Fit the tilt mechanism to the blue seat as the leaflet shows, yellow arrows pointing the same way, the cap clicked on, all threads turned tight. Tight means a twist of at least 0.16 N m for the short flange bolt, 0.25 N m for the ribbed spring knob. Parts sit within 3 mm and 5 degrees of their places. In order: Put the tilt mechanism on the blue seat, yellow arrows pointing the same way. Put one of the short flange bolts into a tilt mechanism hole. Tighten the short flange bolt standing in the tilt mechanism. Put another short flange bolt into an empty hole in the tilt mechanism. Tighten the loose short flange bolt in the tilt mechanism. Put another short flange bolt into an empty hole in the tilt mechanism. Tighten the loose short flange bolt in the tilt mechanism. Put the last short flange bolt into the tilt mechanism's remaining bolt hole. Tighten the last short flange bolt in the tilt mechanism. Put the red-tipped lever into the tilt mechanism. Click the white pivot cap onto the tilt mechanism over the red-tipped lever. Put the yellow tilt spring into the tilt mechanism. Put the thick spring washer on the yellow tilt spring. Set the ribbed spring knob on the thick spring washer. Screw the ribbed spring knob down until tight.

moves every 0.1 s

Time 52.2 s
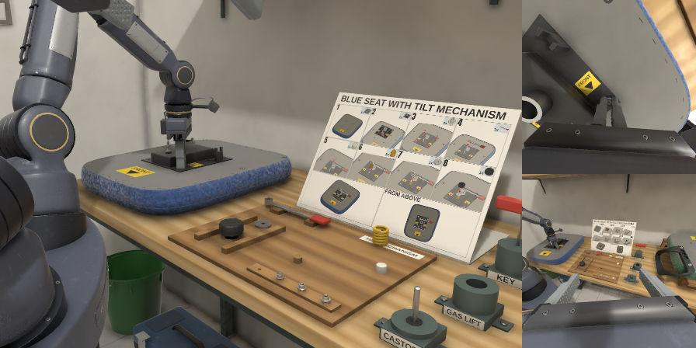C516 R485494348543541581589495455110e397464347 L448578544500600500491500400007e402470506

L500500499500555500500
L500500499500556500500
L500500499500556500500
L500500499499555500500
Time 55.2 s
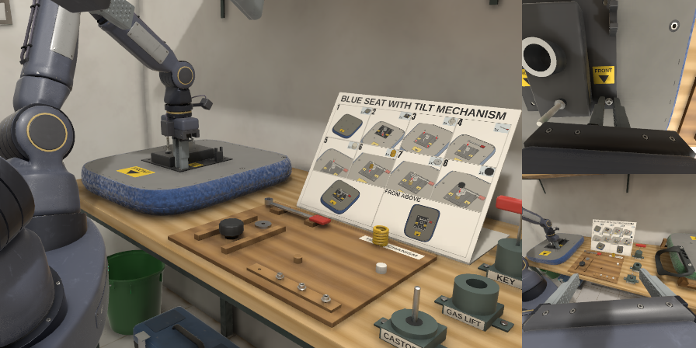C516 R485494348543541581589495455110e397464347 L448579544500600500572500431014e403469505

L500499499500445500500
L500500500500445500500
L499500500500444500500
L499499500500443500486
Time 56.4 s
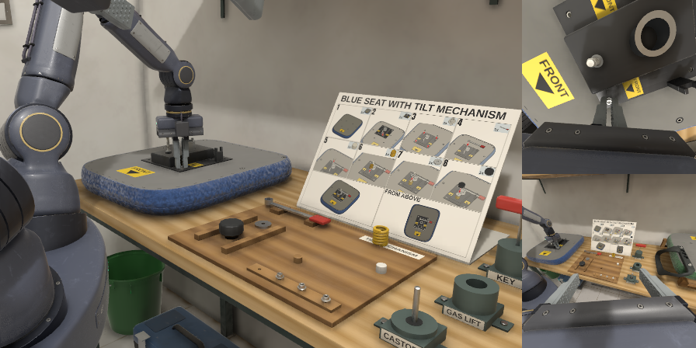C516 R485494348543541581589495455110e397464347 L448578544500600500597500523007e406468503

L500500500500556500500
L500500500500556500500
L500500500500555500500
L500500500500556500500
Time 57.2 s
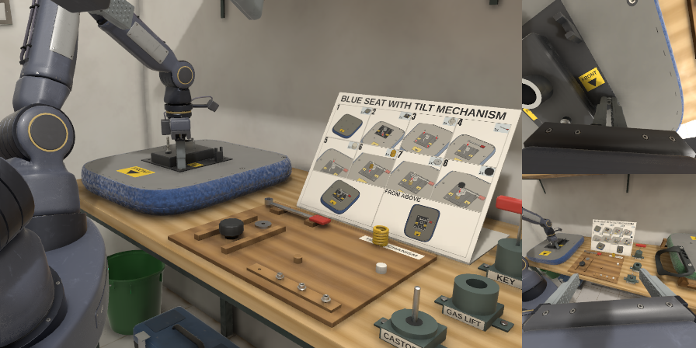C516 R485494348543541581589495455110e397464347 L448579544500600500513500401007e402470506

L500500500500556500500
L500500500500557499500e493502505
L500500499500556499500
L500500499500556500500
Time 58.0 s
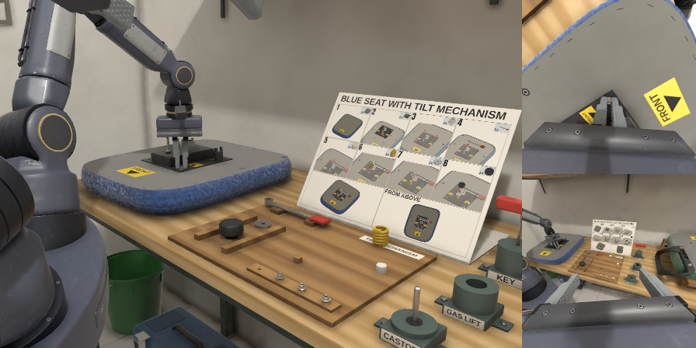C516 R485494348543541581589495455110e397464347 L448579544500600500401500487007e399471509

L500500499500533500507
L500500499499511500500
hold
hold
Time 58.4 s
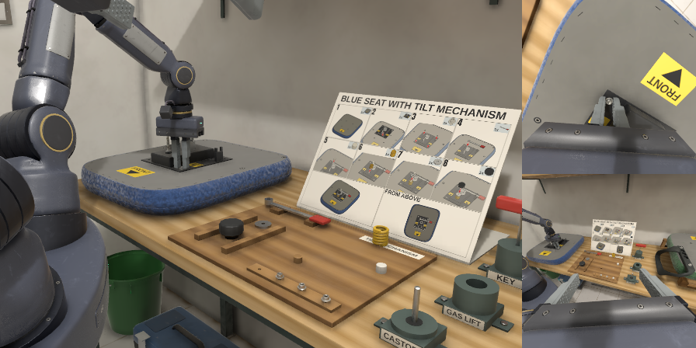C516 R485494348543541581589495455110e397464347 L448579544500600499404500527014e398471509

hold
hold
hold
L499499500501478500500
L499499500501457500500
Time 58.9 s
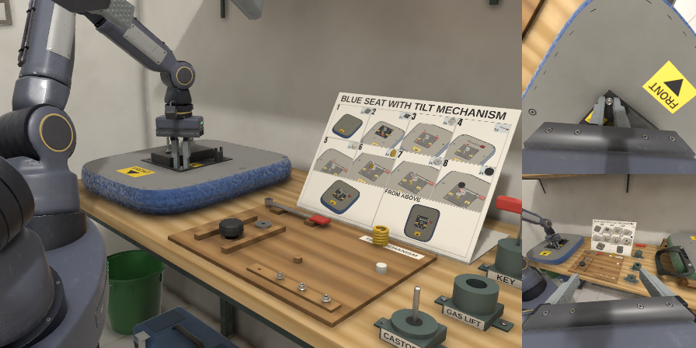C516 R485494348543541581589495455110e397464347 L448579544500600500401500514014e399471509

L499499500500449500500
L500500500500448500500
L500500500500448500500
L499500499500447500500
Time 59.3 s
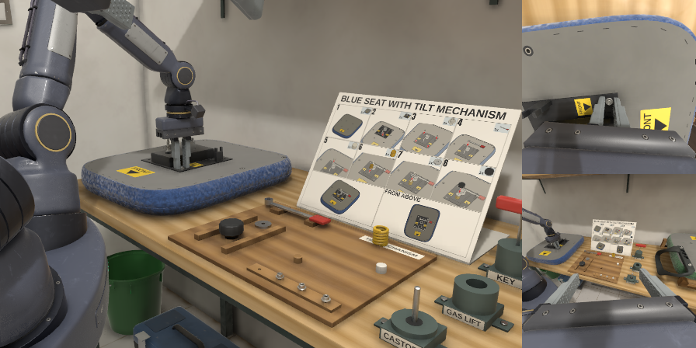C516 R485494348543541581589495455110e397464347 L448579544500600500425500434014e400470508

L499499500500447500500
L500499500500448500500
L500499500500448500500
L499500499500448500500
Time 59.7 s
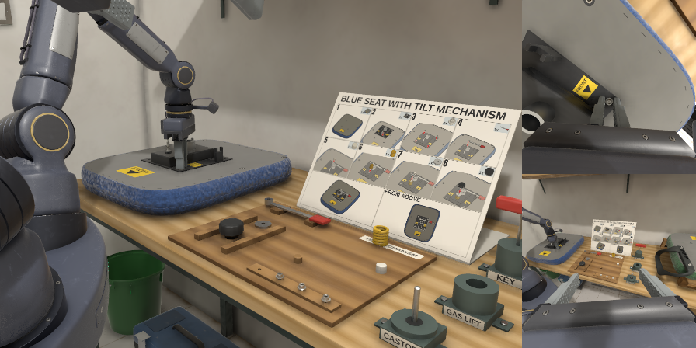C516 R485494348543541581589495455110e397464347 L448579544500600500495500400014e402470507

L499500499500448500500
L500499500500448500500
L500499500500449500500
L500500500500449500500
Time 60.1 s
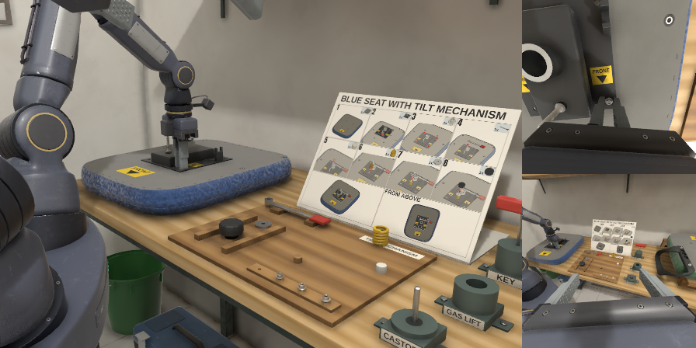C516 R485494348543541581589495455110e397464347 L448579544500600500566500425014e403469505

L500500499500447500500
L500499499500448500486
L499499500500448500500e501500499
L499500500500451500500
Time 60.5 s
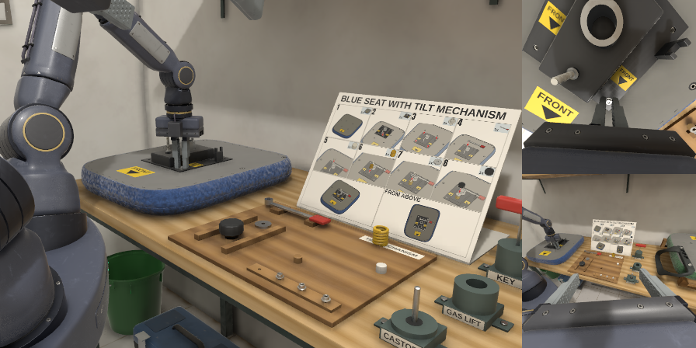C516 R485494348543541581589495455110e397464347 L448579544500600500600500493008e405469504

L499500500500470500500
L500500500500493500500
L500500500500520500500
L500500500500541500500
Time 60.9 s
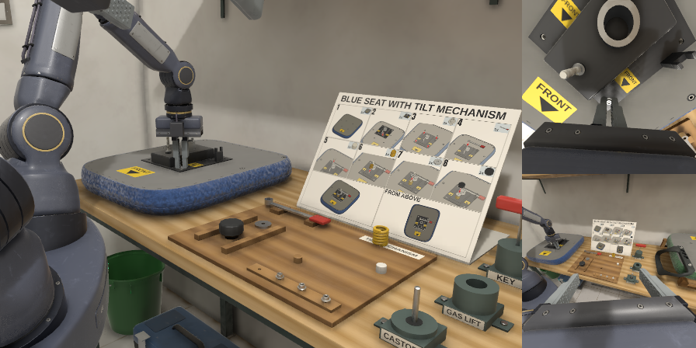C516 R485494348543541581589495455110e397464347 L448579544500600500599500489007e405469504

L500500500500551500500
L500500500500552500500
L500500500500553500500
L500500500500552500500
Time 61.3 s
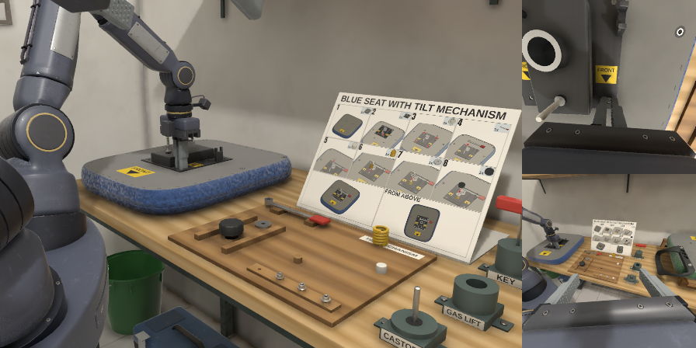C516 R485494348543541581589495455110e397464347 L448579544500600500570500429007e403469505

L500500500500552500500
L500500500500552500500
L500500500500552500500
L500500500500552500500
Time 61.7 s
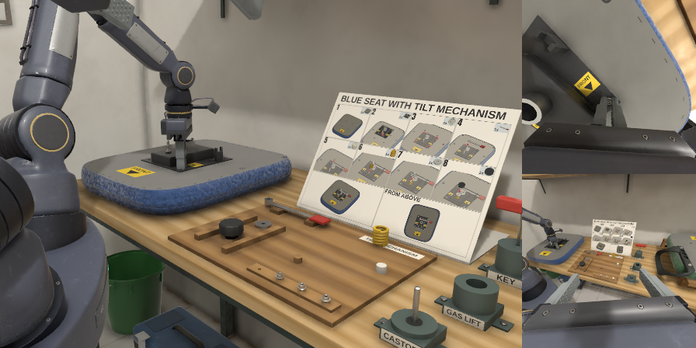C516 R485494348543541581589495455110e397464347 L448579544500600500490500400007e402470506

L500499500500553499500
L500499500500553499500
L500499500500553500500
L500499500500548500500
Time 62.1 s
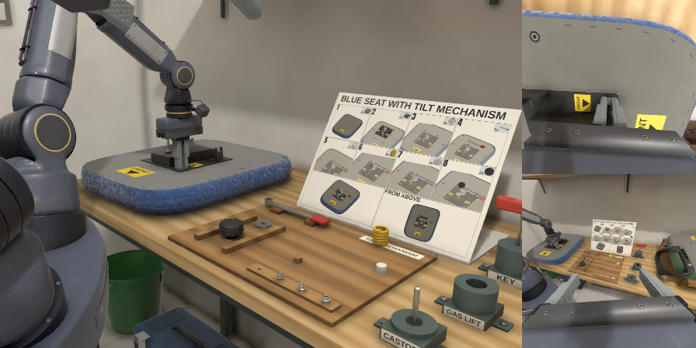C516 R485494348543541581589495455110e397464347 L448579544500600500429500429007e401470508

L500499500500530500500
L500499500500511500500
hold
hold
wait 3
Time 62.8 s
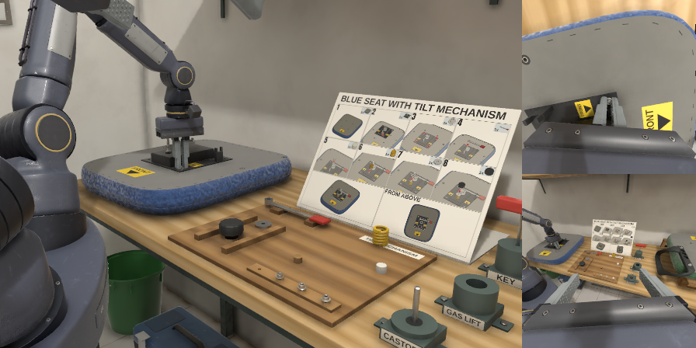C516 R485494348543541581589495455110e397464347 L448579544500600500413500450008e400471508

L500499500500522500500
L500499500500544499500
L500500500500552499500
L500500500500549500500
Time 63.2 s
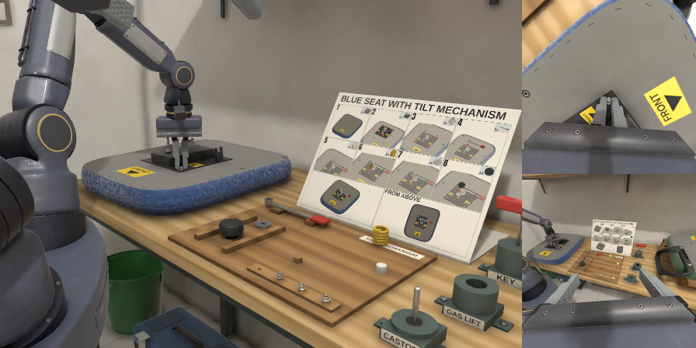C516 R485494348543541581589495455110e397464347 L448579544500600499400500499009e399471509

L500500499500532500500
hold
hold
L500500499500500500500
hold
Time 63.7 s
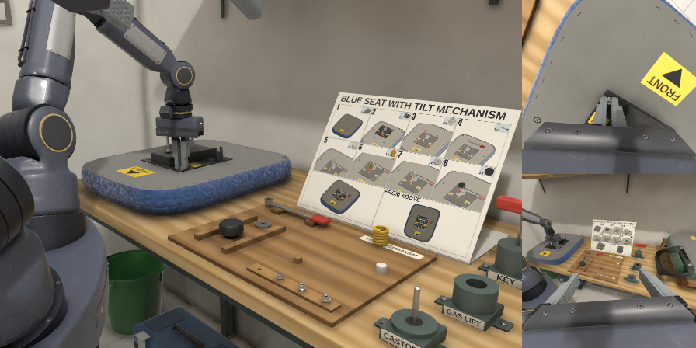C516 R485494348543541581589495455110e397464347 L448579544500600500404500527008e399471509

hold
hold
L500500499500499500510
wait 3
L499499500
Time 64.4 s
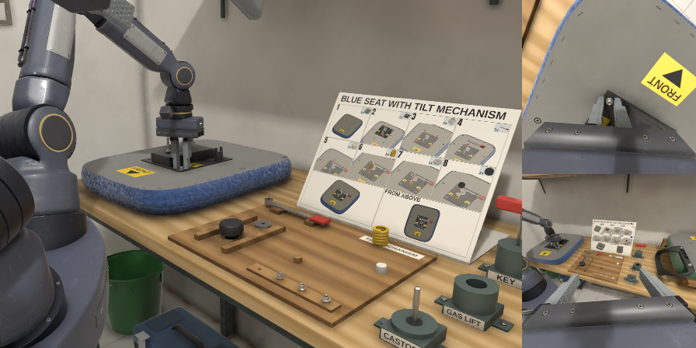C516 R485494348543541581589495455110e397464347 L448579544500600500404500527018e399471509

L499499500
hold
hold
L500493498500499500504
L503487493501496499500
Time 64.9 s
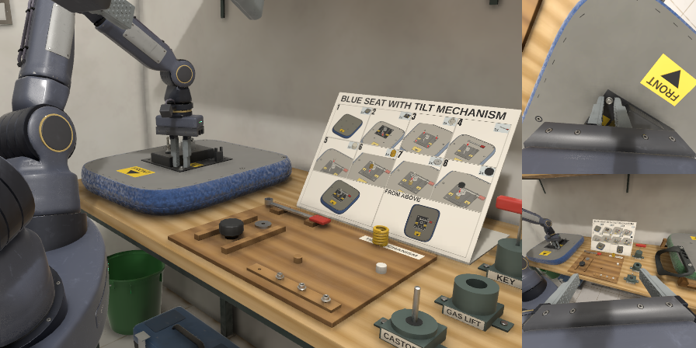C516 R485494348543541581589495455110e397464347 L449577544500600500403500525018e398471508

L511484480503488497500
L518485467505479494500
L524487459507475489500
L527488455509474485500
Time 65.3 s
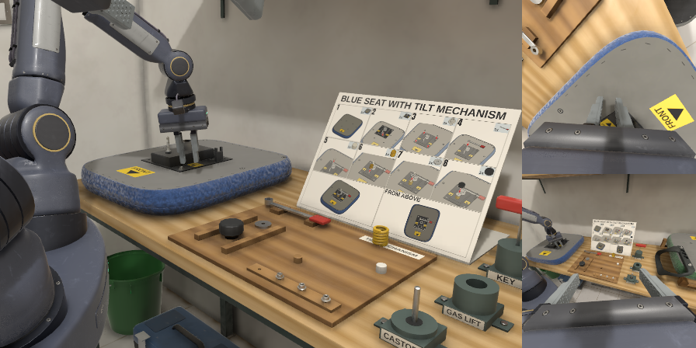C516 R485494348543541581589495455110e397464347 L457571529511599511401512495022e395466500

L525491457507477484500
L523495461504481484500
L522498464501482484500
L521500464497480484500
